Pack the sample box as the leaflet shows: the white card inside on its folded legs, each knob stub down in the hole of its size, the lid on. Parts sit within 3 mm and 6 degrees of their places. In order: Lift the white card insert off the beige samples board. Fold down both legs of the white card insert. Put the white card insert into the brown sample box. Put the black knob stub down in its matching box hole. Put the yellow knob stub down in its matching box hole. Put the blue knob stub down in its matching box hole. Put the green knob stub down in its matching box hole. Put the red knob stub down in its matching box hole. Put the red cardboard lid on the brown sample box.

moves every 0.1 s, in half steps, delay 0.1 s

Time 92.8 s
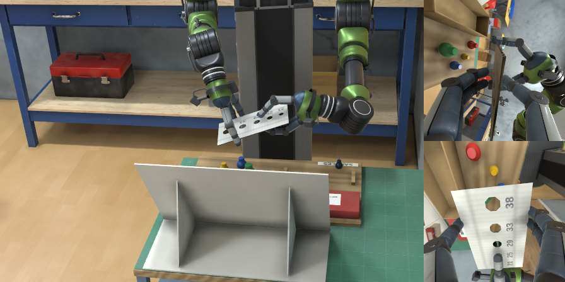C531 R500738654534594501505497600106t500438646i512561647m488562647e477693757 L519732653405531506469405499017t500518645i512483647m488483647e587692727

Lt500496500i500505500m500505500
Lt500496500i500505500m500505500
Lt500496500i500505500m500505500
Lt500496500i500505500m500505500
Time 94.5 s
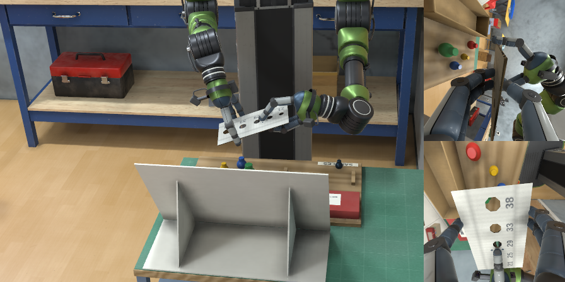C531 R500738654534594501505497600109t500437646i512563647m488563647e477693757 L519732653405531506468405499000t500508644i512494646m488494646e587692727

hold
hold
R499494502
R496484502
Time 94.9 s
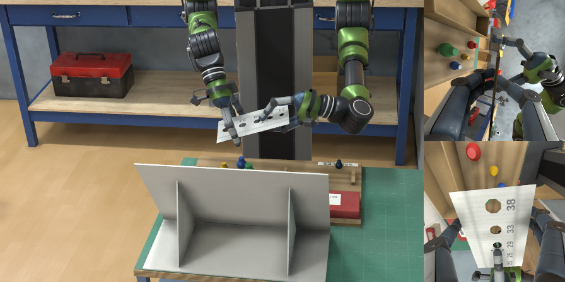C531 R500738654534594501505497600111t500436646i512564647m488564647e477693757 L519732653405531506468405499000t500508644i512494646m488494646e587692727

R503476500
R517470498
R535468497500500503500
R549468493
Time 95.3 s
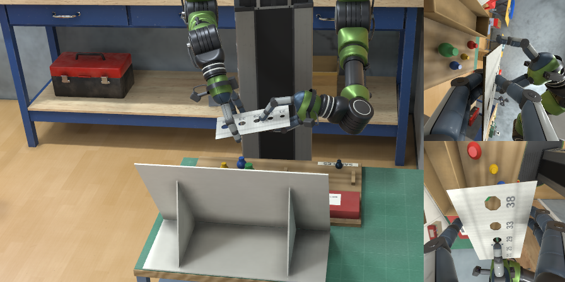C531 R501734654534594501505497600111t500436646i512564647m488564647e477693757 L519732653405531506469405499000t500508644i512494646m488494646e587692727

R557470492502500504500
R562472493
R557474492500498503500
R549478496500498503500
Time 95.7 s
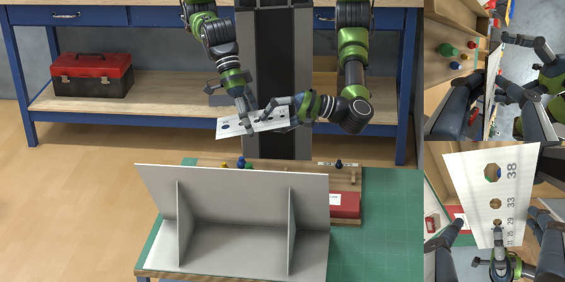C531 R510729652532595501505497600112t500436646i512565647m488565647e477693753 L519732653405531506469405499000t500508644i512494646m488494646e587692727

R535484497t500499500
Rt500498500i500501500m500501500
hold
hold
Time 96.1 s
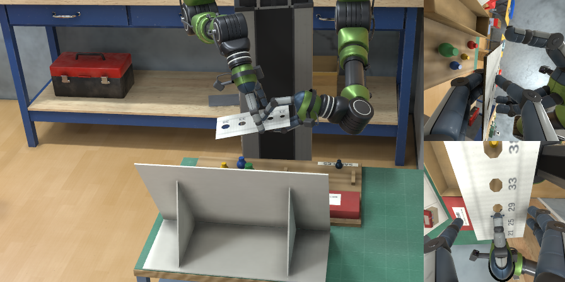C531 R515727651531595502505497600113t500435646i512565647m488565647e477694749 L519732653405531506469405499000t500508644i512494646m488494646e587692727

hold
Rt500503500i500497500m500496500
Rt500510500i500489500m500489500
Rt500510500m500489500
Rt500510500i500489500m500489500
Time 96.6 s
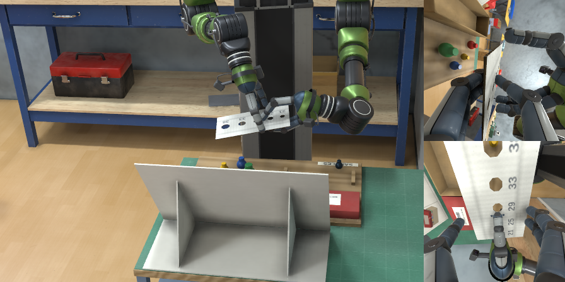C531 R516727651531595502505497600102t500440646i512559647m488559647e477694749 L519732653405531506469405499000t500508644i512494646m488494646e587692727

Rt500510500i500489500m500489500
Rt500510500i500489500m500489500
Rt500510500i500489500m500489500
Rt500508500i500496500m500495500 Lt500487494
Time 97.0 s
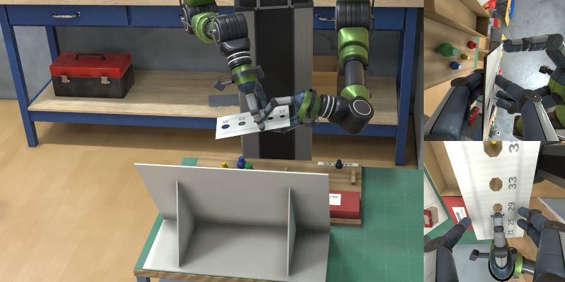C531 R516727651531595502504497600075t500453646i512545647m488545647e477694749 L519732653405531506469405499000t500508644i512494646m488494646e587692727

Rt500503500i500495500m500496500
Rt500499500i500499500m500499500
Rt500506498i500493499m500493499
Rt500502500i500498500m500499500
Rt500509499i500493500m500494500
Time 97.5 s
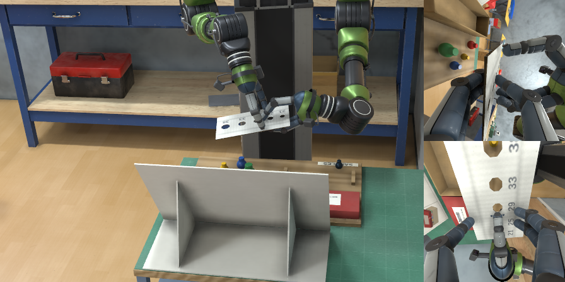C531 R516727651531595502504497600068t500456646i512541647m488541647e477694749 L519732653405531506469405499000t500508644i512494646m488494646e587692727

Rt500499500i500501500m500502500
R500500503499500502500i500502500
R502502501501500508500
R504504501503498515500
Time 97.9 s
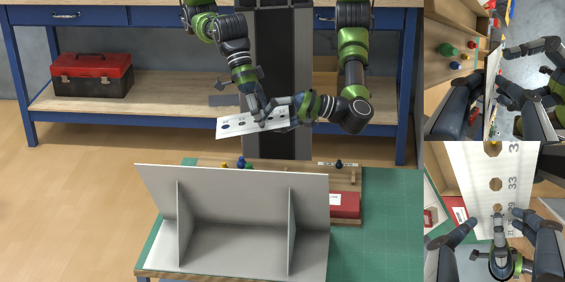C531 R516727651531595502505497600062t500460645i512539647m488539647e477694749 L519732653405531506469405499000t500508644i512494646m488494646e587692727

R507508501508498519500
R510516500514496521500
R510524500519494515500
R508530499524494509500
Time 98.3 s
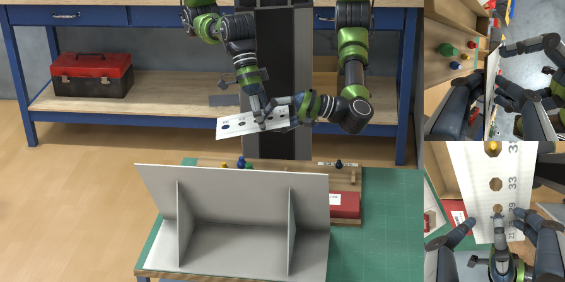C531 R516729651522597506504493600065t500459645i512540647m488541646e478694745 L519732653405532506468405499000t500508644i512494646m488494646e587692727

R507534501523494503500 Li500515492m500514493
R506532502522496502500 Lt500490495i500517491
R503528505516498500500t500499501m500498501 Li500520491m500517492
Ri500497501 Lt500490494i500518492m500515493
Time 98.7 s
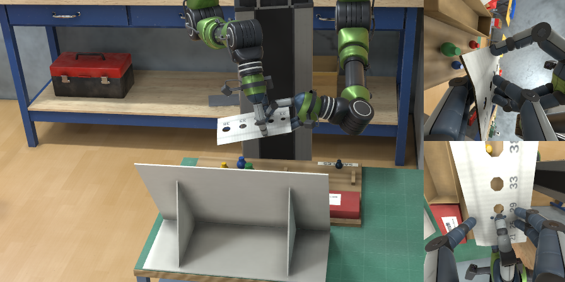C531 R517732651517597519501480598066t500459645i512543646m488543646e481693737 L519734653405532506468405498000t500504643i512489648m488491647e587692727

R502516507t500499501 Lm500516493
Rm500496501
Ri500495500m500496500
Rt500503500i500497500m500497500 L498488499i500519492
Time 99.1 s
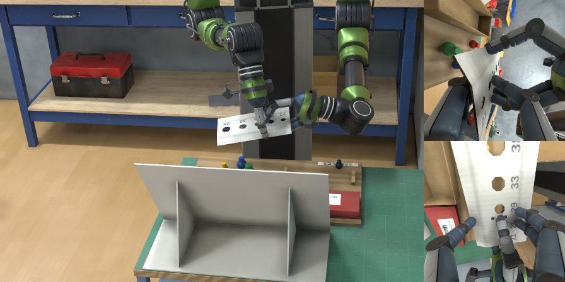C531 R517733651518596522501478597067t500459645i512543647m488543647e481693736 L519733654406532506468405499000t500502642i512488648m488490648e587692727

R502514507t500512498i500491499m500491499 Lt500492496
R503516505503500500500t500524495i500482498m500482498
R502516504506498499500t500534490i500472495m500472495
R503516502508498499500
R503514502508498499500 Li500517493m500518492
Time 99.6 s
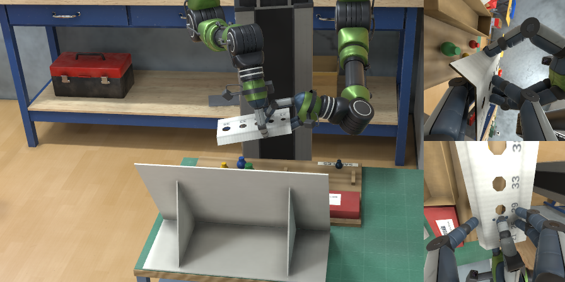C531 R517734651518595524500476597059t500467643i512543646m488543647e481693735 L519733653405532506468405499000t500503642i512490648m488489648e587692727

R504510501510500500500t500521494 L497492500500500503500t500491495i500514494
R503504500508500499500t500510498i500480497m500480496 Lt500489494i500509496m500521490
R502502501508500499500t500503500i500485497m500485497 Li500508496
R502500504507500498500t500497502i500490499m500491498
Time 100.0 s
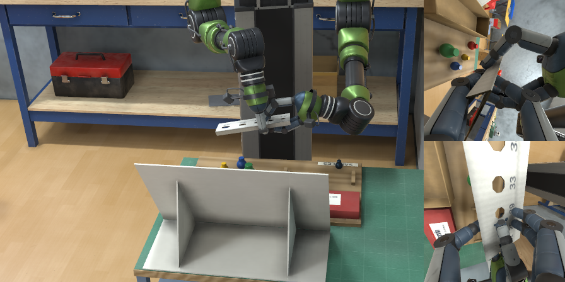C531 R518735651517594530499469595039t500480641i512537646m488536647e482693732 L519732653405531505469405499000t500504643i512494647m488488648e587692726

R500498503504500498500t500491503i500498500m500499500 Lt500488494m500521491
R501496506t500489503i500501500m500502500
R501496506501500498500t500490502i500503500m500503500 Lm500522490
R499494507t500493501i500503500m500503500
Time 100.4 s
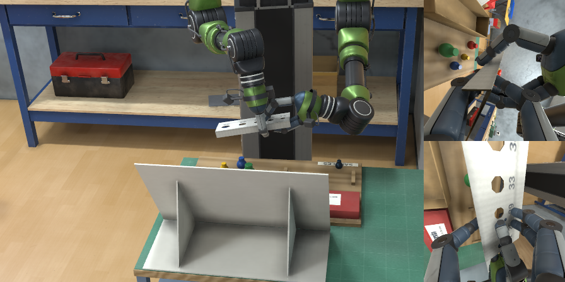C531 R518735652518593533499466594049t500470644i512536646m488536646e482693731 L519732653405531506469405499000t500504643i512494647m488488648e587692726

R499494507501500498500t500501500i500499500m500499500
R501492506500500500500t500510498i500493500m500494499
R499488504t500522494i500485498m500486497
R499484502494500501500t500527491i500481496m500482496
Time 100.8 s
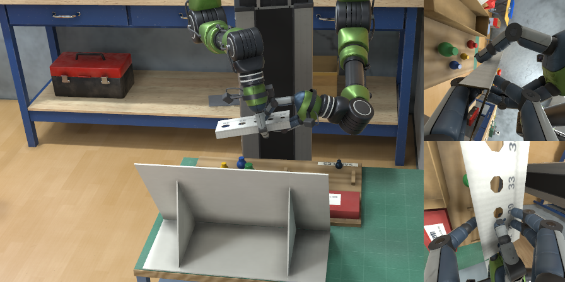C531 R518734652518592534499465594051t500467645i512535646m488535646e482693731 L519732653405531506469405499000t500505643i512494647m488489648e587692727

R498480496493500499500t500519494i500486497m500487497 Lt500488494i500507497m500519491
R498480493490502500500t500506498i500494499m500494499
Rt500499501i500499500m500499500 Lt500486493i500504499m500518492
Rt500494502i500502501m500503501
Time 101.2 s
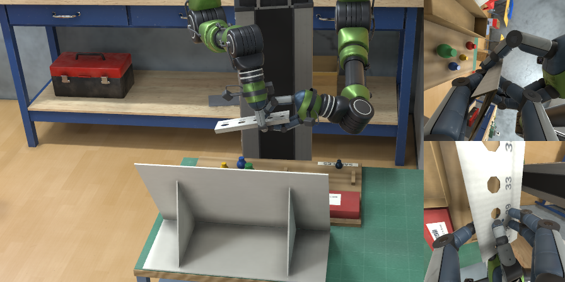C531 R517733652518593532499468595039t500475643i512532646m488531646e482693732 L519731652405530505470405500000t500507643i512496646m488491648e587692727

Rt500493502i500504501m500505501
Rt500494501i500504500m500504500
Rt500497500m500503500 Li500507497m500515493
Rt500504499i500497499m500499499 Lt500485492m500514493
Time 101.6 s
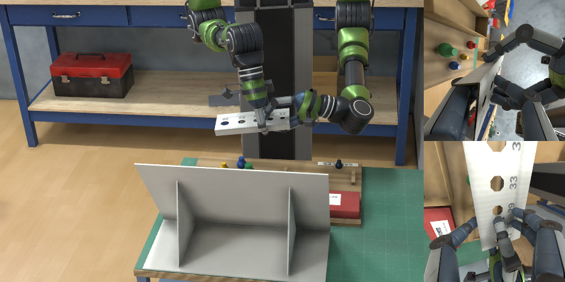C531 R517731651518594530499469595055t500465645i512538647m488537647e482693732 L519732653405531505469405499000t500506643i512493647m488492647e587692727

Rt500514497i500489499m500491499
Rt500526492i500480496m500482496 L500500503
R499496504498500499500t500527492i500479496m500483497 Lt500487493i500509496
R498490503490500500500t500514497i500485498m500494499
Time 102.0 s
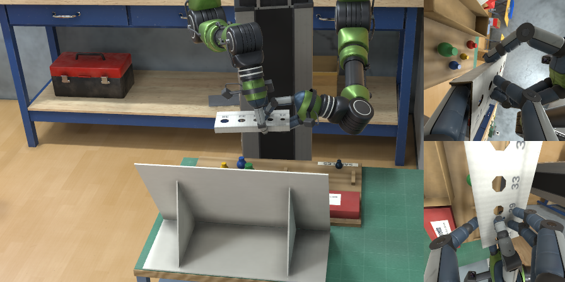C531 R517731651518594530500470595046t500470644i512539647m488527645e482693732 L519732653405531506469405499000t500505643i512493647m488492647e587692727

R496484505482502501500t500496501i500496499m500509502
R495480509470504502500t500487502i500501499m500516502 Li500507497m500515493
R496476512463506502500t500487502i500502500m500516502
R495478519463506502500t500490501i500503500
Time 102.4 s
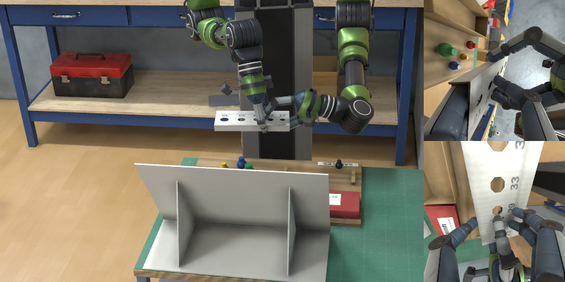C531 R517730652518596520501480598057t500462645i512538646m488534646e481693736 L519732653405531506469405499000t500505642i512493647m488492647e587692727

R497484526469506501500t500496500m500504500 Lt500486493i500510496
R499490530479504501500t500499500i500501500
R501494528t500502500
hold
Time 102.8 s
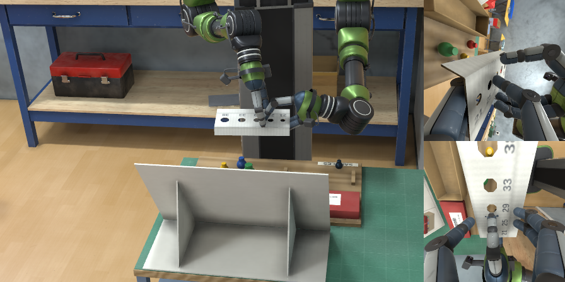C531 R517727655517598503504496600067t500457646i512541647m488541646e477694748 L519732653405531506469405499000t500505642i512492648m488492647e587692727

hold
hold
hold
R503500505501502508500
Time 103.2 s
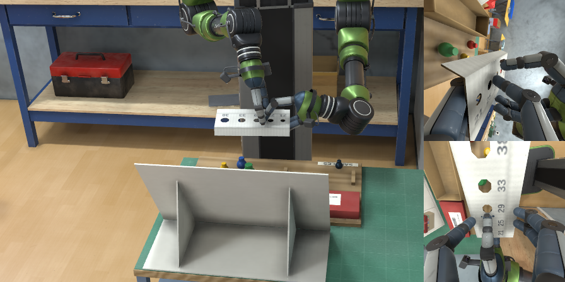C531 R517727656517598502504497600065t500458646i512541647m488541646e476694750 L519732653405531506469405499000t500505642i512492648m488492647e587692727

R506504505504504518500
R511510506502508527500
R512516504499508530500
R509524505490506525500
